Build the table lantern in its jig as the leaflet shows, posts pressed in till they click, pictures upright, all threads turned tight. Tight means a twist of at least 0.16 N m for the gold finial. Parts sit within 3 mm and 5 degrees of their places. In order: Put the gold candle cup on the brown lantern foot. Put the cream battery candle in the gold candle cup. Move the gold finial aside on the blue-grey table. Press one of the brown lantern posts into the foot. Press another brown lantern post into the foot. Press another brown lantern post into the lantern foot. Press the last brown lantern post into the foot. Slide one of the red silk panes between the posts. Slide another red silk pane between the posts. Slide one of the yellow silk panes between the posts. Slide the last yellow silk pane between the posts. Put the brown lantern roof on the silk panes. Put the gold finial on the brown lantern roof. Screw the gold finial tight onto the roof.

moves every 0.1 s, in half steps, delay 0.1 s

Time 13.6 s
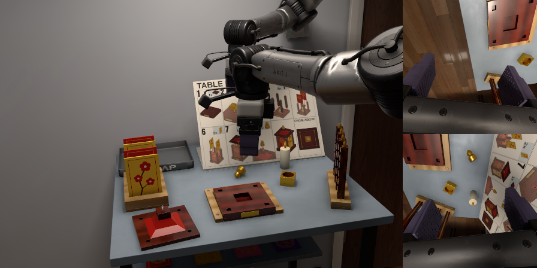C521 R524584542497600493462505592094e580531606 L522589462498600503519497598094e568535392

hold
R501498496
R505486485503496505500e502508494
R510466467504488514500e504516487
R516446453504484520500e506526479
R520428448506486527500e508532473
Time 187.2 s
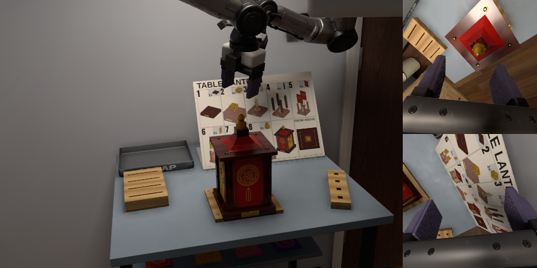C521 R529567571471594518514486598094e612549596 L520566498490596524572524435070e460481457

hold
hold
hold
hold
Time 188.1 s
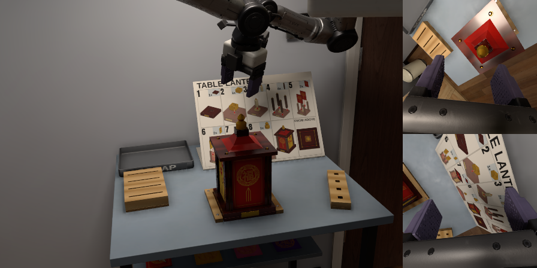C521 R529567571471594518514486598094e612549596 L520565498488595528571528436070e460482456

done
